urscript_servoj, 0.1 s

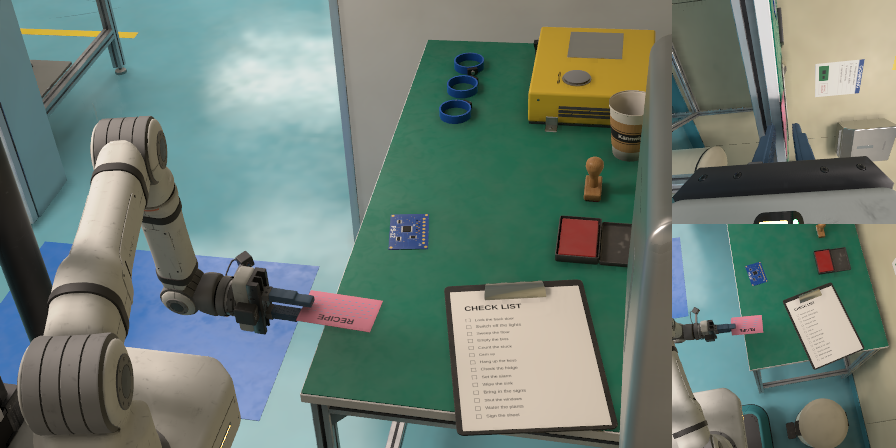R joints -102 76 93 -75 92 80, 177 476 1, 100 -6 -1, 1 -1 100, 23. Torso joints 533. Camera 637 -723 1164, -25 75 -61, 97 24 -9
servoj([-1.7844, 1.3333, 1.6312, -1.3017, 1.6111, 1.4050])
rq_move(202)
set_torso([0.533])

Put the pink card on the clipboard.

servoj([-1.7844, 1.3343, 1.6301, -1.3025, 1.6113, 1.4045])
rq_move(255)
